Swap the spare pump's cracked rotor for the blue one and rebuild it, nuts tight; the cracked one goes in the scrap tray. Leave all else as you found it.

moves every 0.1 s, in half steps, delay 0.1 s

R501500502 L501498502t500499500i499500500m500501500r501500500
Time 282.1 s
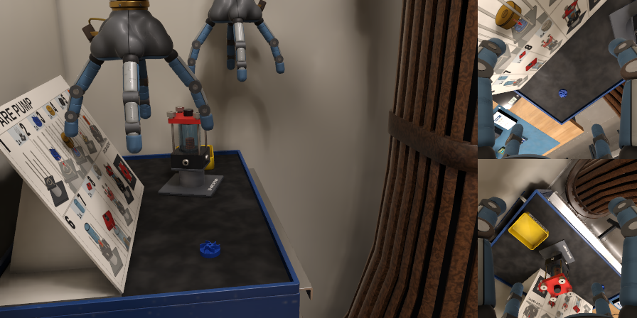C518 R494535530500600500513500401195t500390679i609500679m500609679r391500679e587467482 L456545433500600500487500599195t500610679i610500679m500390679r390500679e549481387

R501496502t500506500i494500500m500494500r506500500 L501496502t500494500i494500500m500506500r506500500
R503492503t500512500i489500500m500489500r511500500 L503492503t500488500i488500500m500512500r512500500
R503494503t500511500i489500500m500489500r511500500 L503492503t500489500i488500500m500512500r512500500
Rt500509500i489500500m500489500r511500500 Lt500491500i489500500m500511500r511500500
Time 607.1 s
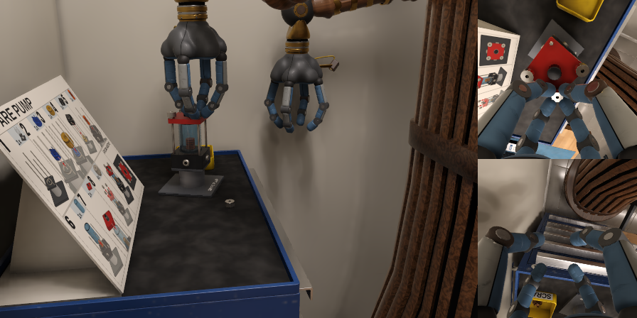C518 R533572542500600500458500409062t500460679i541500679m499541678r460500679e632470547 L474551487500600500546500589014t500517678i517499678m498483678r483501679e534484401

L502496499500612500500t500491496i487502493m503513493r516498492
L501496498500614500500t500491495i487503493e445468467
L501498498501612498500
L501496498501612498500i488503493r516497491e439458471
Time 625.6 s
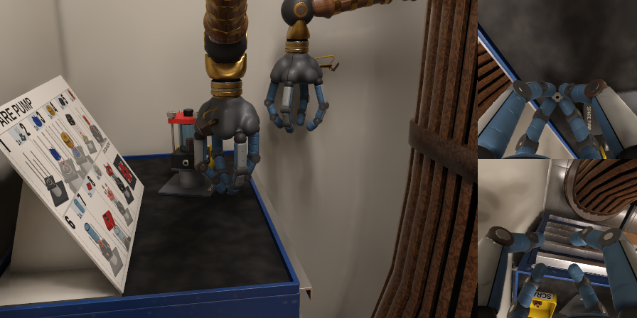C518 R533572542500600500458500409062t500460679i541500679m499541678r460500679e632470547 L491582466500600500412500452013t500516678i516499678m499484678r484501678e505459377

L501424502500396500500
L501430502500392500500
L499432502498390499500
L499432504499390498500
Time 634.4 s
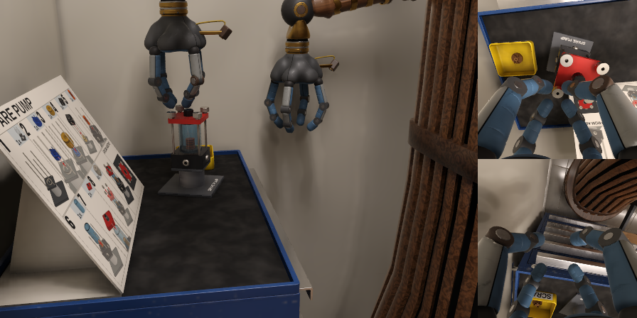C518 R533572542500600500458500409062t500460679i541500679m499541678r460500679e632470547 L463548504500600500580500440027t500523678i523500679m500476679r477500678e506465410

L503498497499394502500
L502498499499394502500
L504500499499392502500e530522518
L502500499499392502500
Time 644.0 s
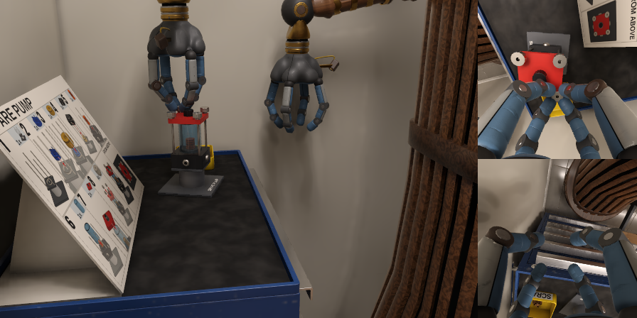C518 R533572542500600500458500409062t500460679i541500679m499541678r460500679e632470547 L463551504500600500415500447014t500517678i517500678m500483678r484500679e491449409

L502498499500600500500
L502496499500598500500e481468507
L502498499502598501500t500495497i491503495m501508496r508498496
L501498498500598500500t500499499i498500499m500502499r501500499
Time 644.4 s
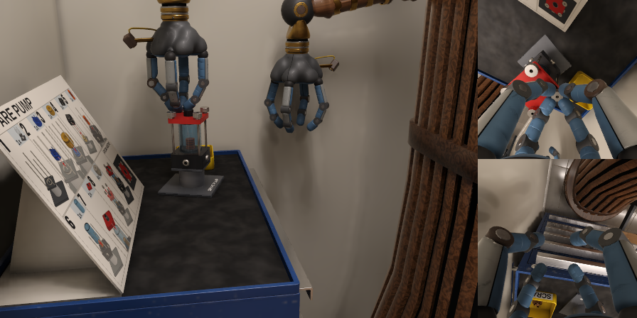C518 R533572542500600500458500409062t500460679i541500679m499541678r460500679e632470547 L463551504500600500402500520014t500517678i517500678m500483679r484499679e487442410

L501496498500588500500t500501500i501500500m500499500r499500500e485472510
L503494497500522500500t500501500i501500500r499500500
L502490499500446500500t500502500i502501500m501499500r499500500
L503490497501410498500t500503500i502500499m500499499r498500499e513522491
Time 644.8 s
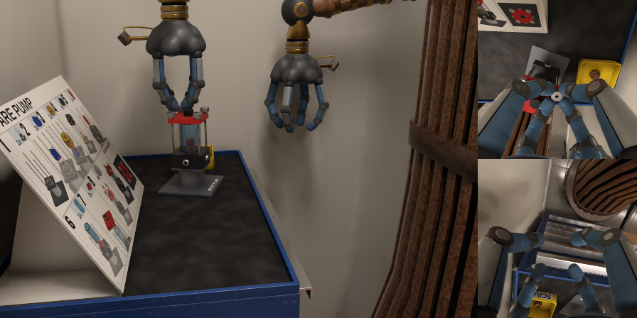C518 R533572542500600500458500409062t500460679i541500679m499541678r460500679e632470547 L463550504500600500415500552017t500518678i519500679m500481679r482499679e484437411

L503490497502402501500t500505500i505500499m500496499r495500499e513524491
L502494499500400500500i504500500m500495499r495500500e516528494
L503496497500400500500m500496501
L503498497500400500500m500498501
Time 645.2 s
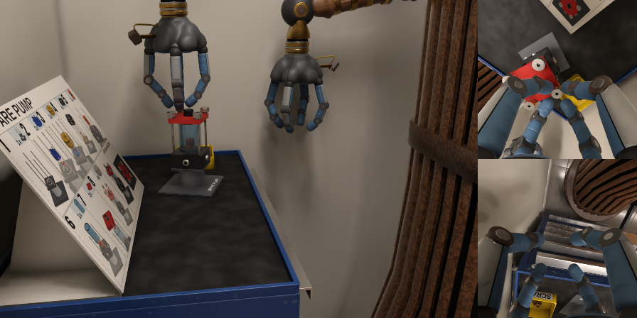C518 R533572542500600500458500409062t500460679i541500679m499541678r460500679e632470547 L463549504500600500402501480026t500523678i523500678m500477678r478499678e487443409

L502500499500398500500e523530500
L502500499499398502500
L502498499499398502500
L504500499500398500500e526534503
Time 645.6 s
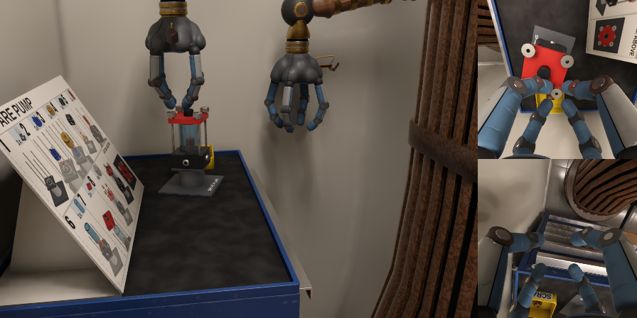C518 R533572542500600500458500409062t500460679i541500679m499541678r460500679e632470547 L463549504500600500444500417028t500523678i523500678m500476679r477499679e492450408

L502498499500398500500
L502498499500398500500
L503500497500398500500e527530507
L503500497499400502500
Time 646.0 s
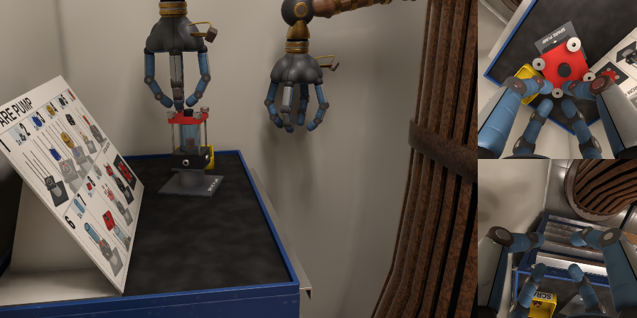C518 R533572542500600500458500409062t500460679i541500679m499541678r460500679e632470547 L463549504501600500519500402028t500523678i523500678m500476679r477499679e499458408

L504498499499400502500
L504498499500398500500e530530512
L502498499500394500500
L502500499499394502500
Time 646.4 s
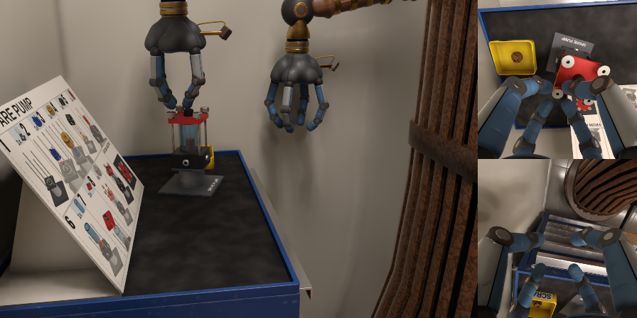C518 R533572542500600500458500409062t500459679i541500679m499541678r460500679e632470547 L463548504500600500583500444028t500523678i523500678m500476679r477499679e506465410

L505500497499394502500e531526515
L502498499500394500500
L501498498500394500500
L503500497499394502500e531522517
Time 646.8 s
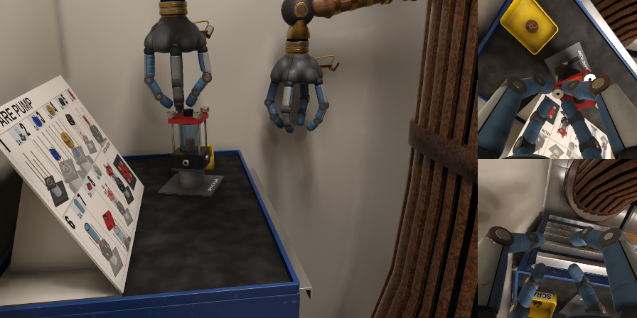C518 R533572542500600500458500409062t500460679i541500679m499541678r460500679e632470547 L462549504501600500598499522028t500523678i523500678m500476679r477499679e513471413

L504500499499396502500
L504502499499398502500m500502499r501501500
L504506499499398502500t500496500i496500500m500506499r505501500e526514517
L502508499499398502500
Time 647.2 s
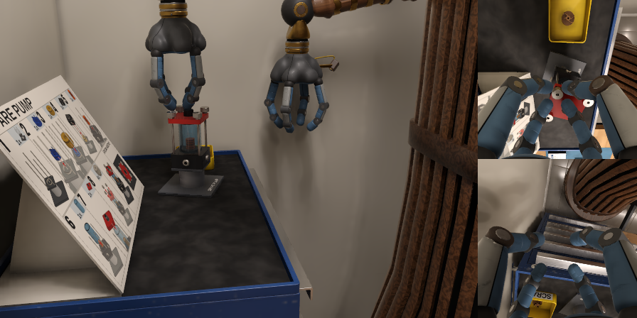C518 R533572542500600500458500409062t500460679i541500679m499541678r460500679e632470547 L463549504501600500553500585027t500523678i523500678m500477679r477500679e520475417

L502506499500418500500t500496500i496500500m500505500r505500500
L502502499500460500500t500496500i495500500m500504500r505500500
L503500497499490502500t500496500m500499500r505500500
Lt500496500i495500500r501500500
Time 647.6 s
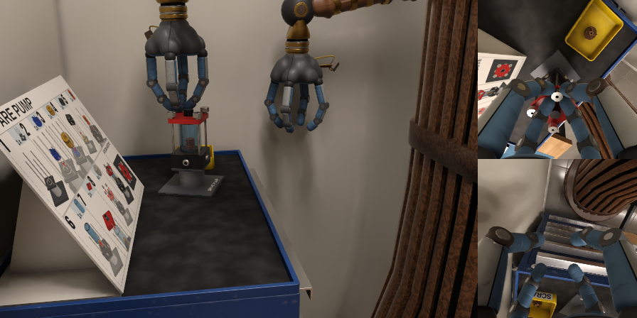C518 R533572542500600500458500409062t500460679i541500679m499541678r460500679e632470547 L463551504501600500508500600017t500518679i519500679m500482679r482500679e524477420

Lt500499499i498500499m500502499r503500498
L502500499500520500500t500496497i493500495m500509496r509499495
L502500499500560500500t500492495i488500492m500514493r515500492e482490489
L502498499502592501500i487500492m500514493
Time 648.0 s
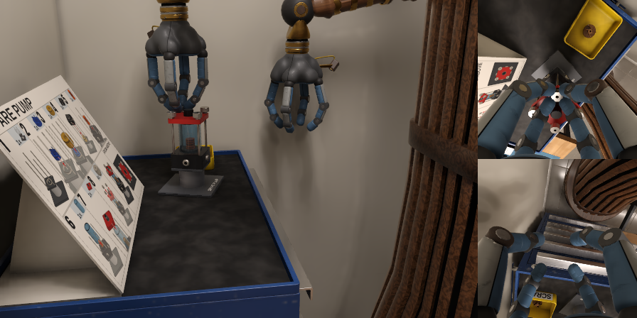C518 R533572542500600500458500409062t500460679i541500679m499541678r460500679e632470547 L463551504500600500520500598015t500517678i517500678m500482678r483500679e524477419

L501498498502602501500t500492496i486500493m500514493r516500492
L501498498500602500500e469482483
L502498499500604500500r516499491
L502498499500606500500t500491495e465476484
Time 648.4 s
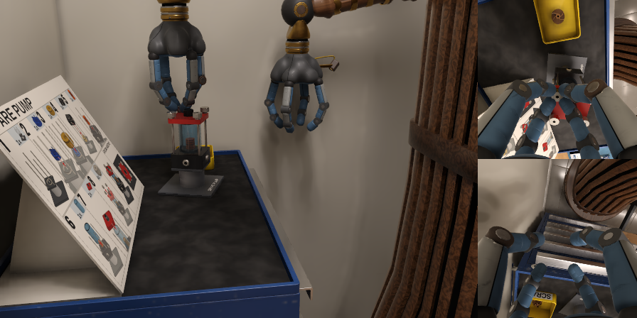C518 R533572542500600500458500409062t500460679i541500679m499541678r460500679e632470547 L463551504500600500582501557013t500517678i517500678m500483678r484501679e519475416

L502498499501606498500
L501498498501606498500
L502498499500606500500e464472486
L502498499500606500500
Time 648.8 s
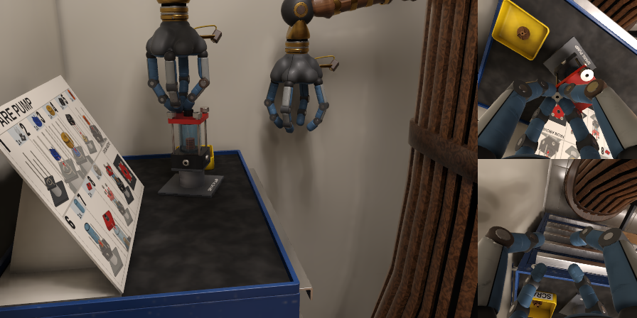C518 R533572542500600500458500409062t500460679i541500679m499541678r460500679e632470547 L463551504500600500598500479013t500516678i517501678m501483678r484501679e512470412

L502498499501606498500
L502498499501604498500e463468490
L502498499501604498500
L502498499500602500500
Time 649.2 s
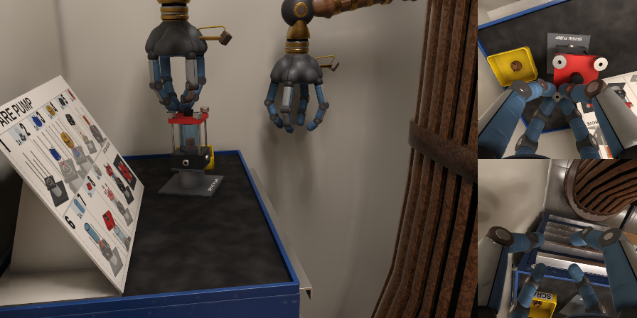C518 R533572542500600500458500409062t500460679i541500679m499541678r460500679e632470547 L463551504500600500553500415013t500516678i517501678m501483678r484500679e504463409

L502498499500602500500e468464497
L502498499501602498500i486500492r515500491
L502498499501602498500
L502498499500602500500e470464502
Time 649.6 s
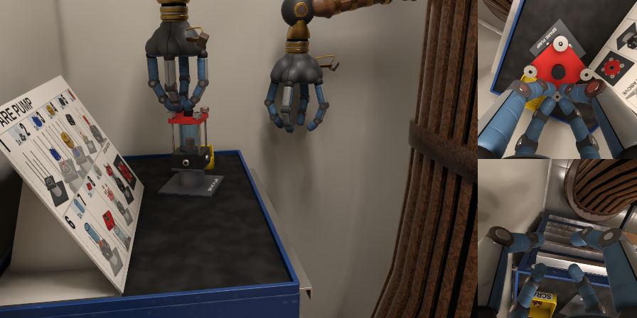C518 R533572542500600500458500409062t500459679i541500679m499541678r460500679e632470547 L463551504500600500478500403013t500516678i517501678m501483678r484500679e497456408

L502498499500602500500
L502498499500602500500
L502498499500602500500e476466506
L502498499500602500500
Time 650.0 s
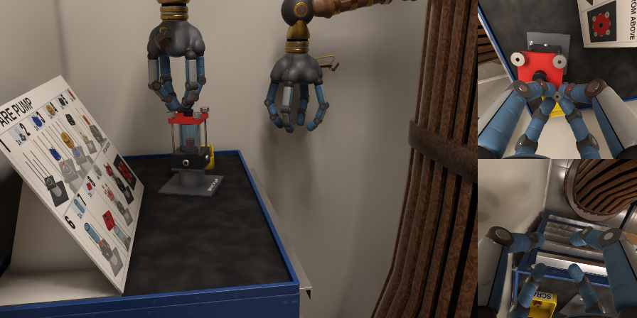C518 R533572542500600500458500409062t500460679i541500679m499541678r460500679e632470547 L463551504500600500416500446013t500516678i517500678m501484678r484501679e491449409

L502498499500600500500
L502498499501598498500i486501492m498514492r514500492e481468507
L502498499501598498500t500495498i491500496m499508496r509500496
L502498499502598501500t500499499i498500499m500501499r502500499
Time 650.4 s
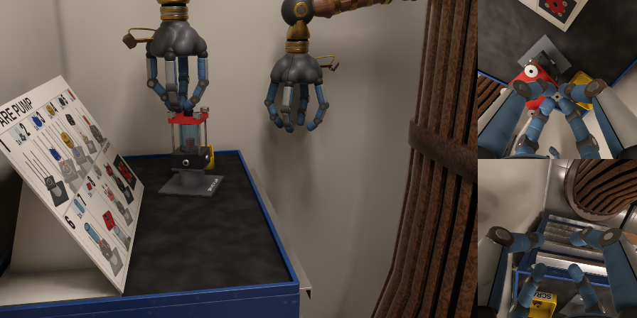C518 R533572542500600500458500409062t500460679i541500679m499541678r460500679e632470547 L463551504500600500402500520013t500516678i517501678m500483678r484501679e487441410

L502498499502588501500t500501500i501500500m500499500r499500500e486474507
L503494497500522500500m500499500
L502490499500446500500t500502500i501500500m500499500r499500500
L502490499500410500500i502500499m500498499r498500499
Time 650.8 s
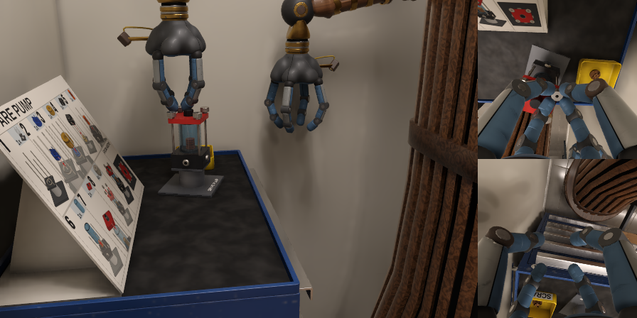C518 R533572542500600500458500409062t500460679i541500679m499541678r460500679e632470547 L463550504500600500415500552017t500518678i519501679m501481679r482501679e484437411

L503492497500402500500t500504499i505500499m500496499r496500499e512524493
L503494497500402500500t500503500i504500500e514522495
L503496497500400500500t500503501m500497501r496500501
L502498499500398500500t500502501r497500501
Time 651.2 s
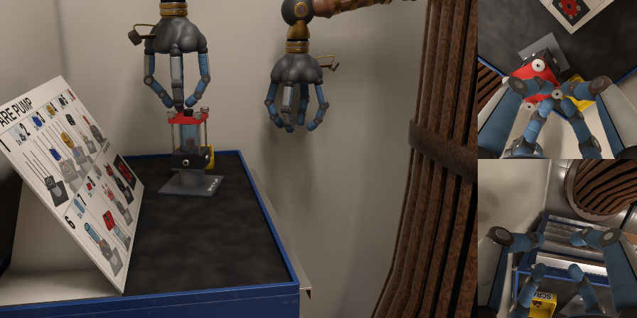C518 R533572542500600500458500409062t500460679i541500679m499541678r460500679e632470547 L463549504500600500402500481024t500522678i522501678m501478678r479501678e487442409

L502500499499398502500m499499501e521532499
L502498499499398502500t500501500i501499500
L502498499500398500500
L502500499500398500500e524532502
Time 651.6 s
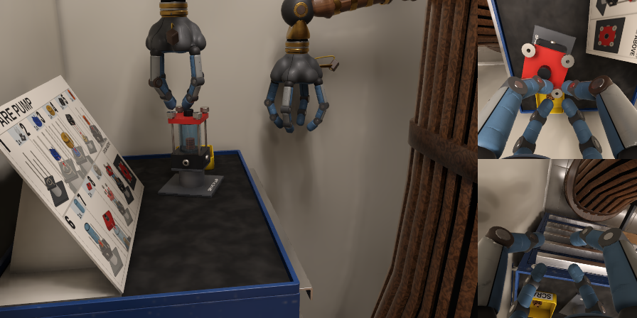C518 R533572542500600500458500409062t500459679i541500679m499541678r460500679e632470547 L463549504500600500444500417027t500523679i523500679m500477679r477501679e492450408

L503500497499398502500
L502498499500398500500
L504498499500398500500e529530508
L504498499499400502500
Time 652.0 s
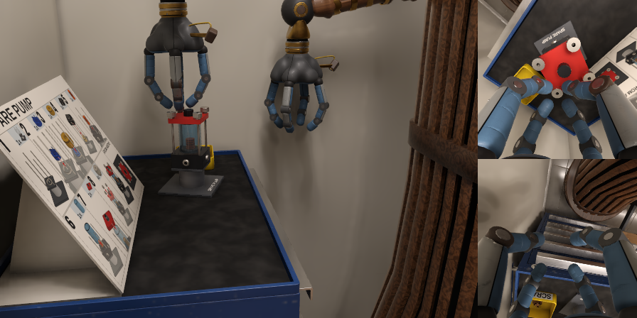C518 R533572542500600500458500409062t500460679i541500679m499541678r460500679e632470547 L463549504501600500519500402027t500523679i524500679m500477679r477501679e498458408

L504500499499400502500
L503500497500398500500e530530510
L503498497500394500500
L502498499499394502500m500499500
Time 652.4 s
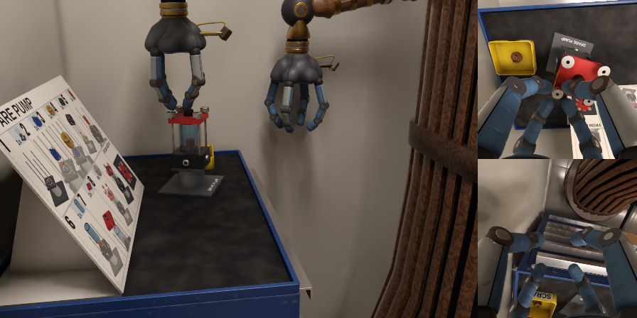C518 R533572542500600500458500409062t500460679i541500679m499541678r460500679e632470547 L463549504501600500588500453027t500523679i524500679m500477679r477501679e507466410

L502500499499394502500e531526515
L502498499499394502500
L502498499500394500500
L504500499500394500500e531520517
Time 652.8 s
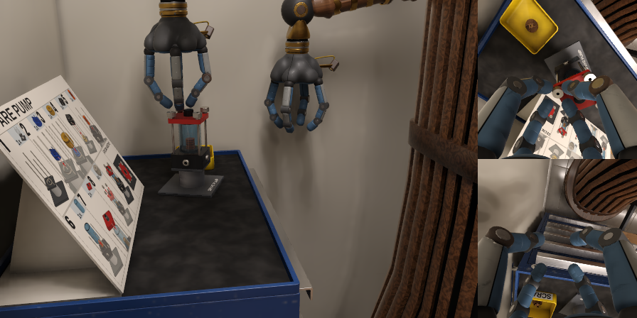C518 R533572542500600500458500409062t500460679i541500679m499541678r460500679e632470547 L463549504500600500598500522028t500523679i524500679m500476679r477501679e513471413

L502502499499396502500
L503502497499398502500t500499500m500501500r502499500
L505504497499398502500t500495500i496500500m500505500r506499500e527516516
L504508499499398502500
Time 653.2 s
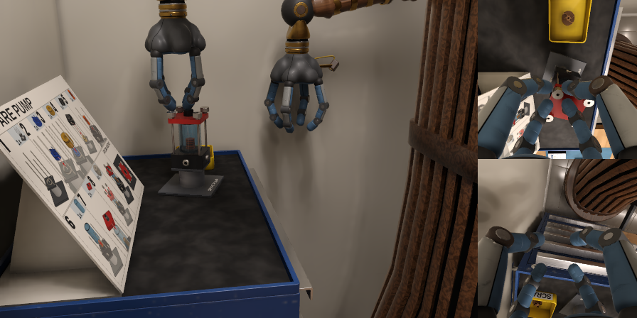C518 R533572542500600500458500409062t500460679i541500679m499541678r460500679e632470547 L463549504501600500553500585027t500523679i524500679m500476679r477500679e520475417

L502508499499418502500t500495500i496500500m500505500r506500499
L502502499499460502500t500495500i495500500m500505500r506500499
L502500499499490502500t500497500i495500500m500505500r501500499
Lt500501500i495500500m500501500
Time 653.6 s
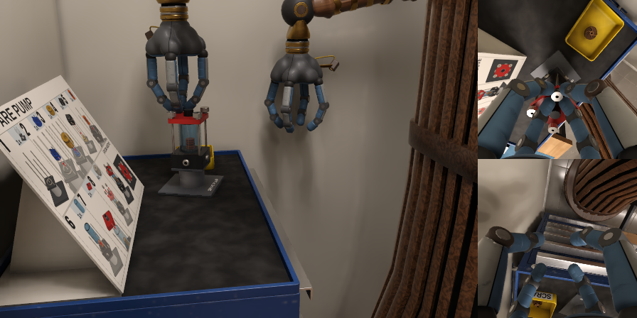C518 R533572542500600500458500409062t500460679i541500679m499541678r460500679e632470547 L463551504500600500508500600017t500518679i519500679m500481680r482499680e524477420

Lt500497498i497500498m500505497r505501497
L502500499502520501500t500493496i492500495m500510494r512501495
L502498499502560501500t500490495i490500493m501513493r515501493e481490487
L502498499500592500500t500492496i492501495m501510494r512500494
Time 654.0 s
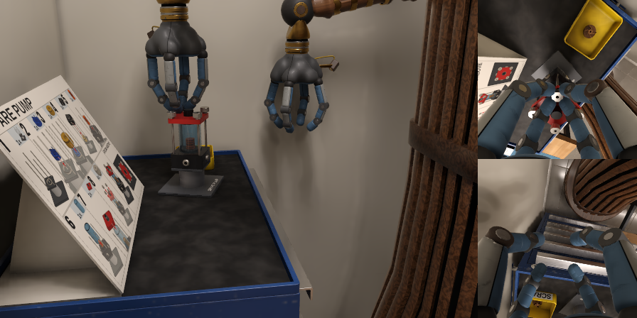C518 R533572542500600500458500409062t500460679i541500679m499541678r460500679e632470547 L463551504500600500519500598015t500517679i518499679m499482679r483500679e524478419

L501498498500602500500t500492496i491501495m501511494r512500494
L501498498500604500500t500491495i489500494m500513493r513501493
L501498498500604500500e465478482
L501498498500606500500r512497494
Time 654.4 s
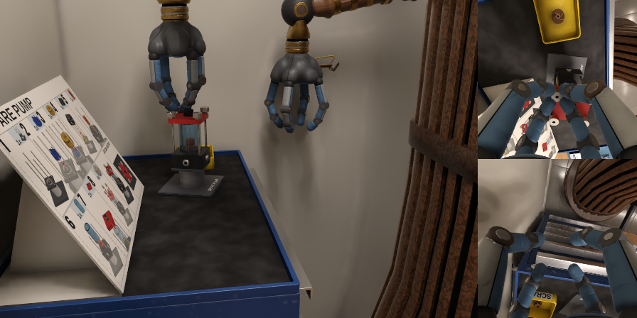C518 R533572542500600500458500409062t500460679i541500679m499541678r460500679e632470547 L463551504500600500582501557014t500516678i517499678m499482679r484503678e519475416

L501498498501608498500t500492496i489501494r511494494
L501498498502608499500e465474484
L501498498502608501500
L501496498500608500500
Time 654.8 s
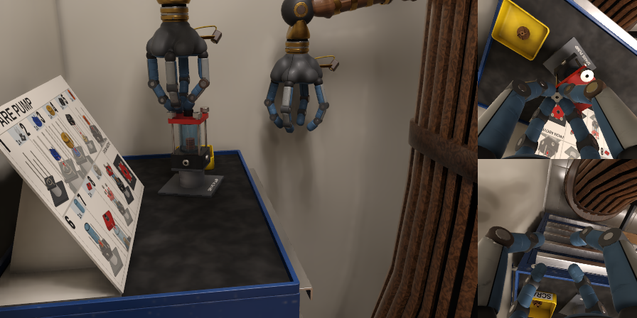C518 R533572542500600500458500409062t500460679i541500679m499541678r460500679e632470547 L463551504500600500598500480014t500516679i517500678m501483679r484500679e511469412

L502496501501606498500e461466492
L502498501501604498500
L502498501500604500500m498512494
L502496501500602500500e464464495
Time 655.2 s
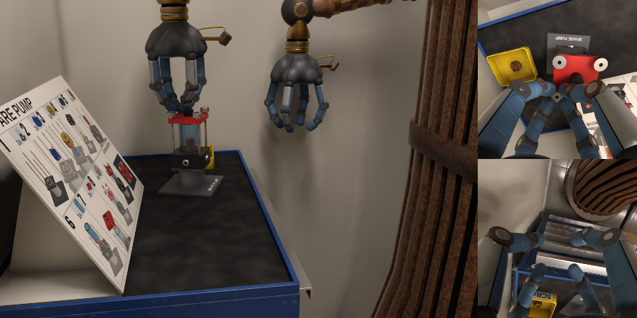C518 R533572542500600500458500409062t500460679i541500679m499541678r460500679e632470547 L463551504500600499553500416014t500516679i517501678m501483679r484500679e504463410

L502496499501602498500
L502498499501602498500
L502498501500602500500e471464500
L504498499500602500500
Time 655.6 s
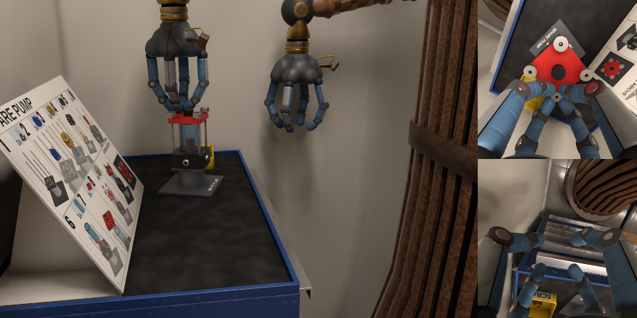C518 R533572542500600500458500409062t500460679i541500679m499541678r460500679e632470547 L463551504500600499479499402014t500516679i517501678m501483679r484500679e497456408

L502498499501602498500
L502498499501602498500e474464503
L504498499500602500500i490500495m497512493
L502498499500602500500t500494497i494503497m497510495r509497496
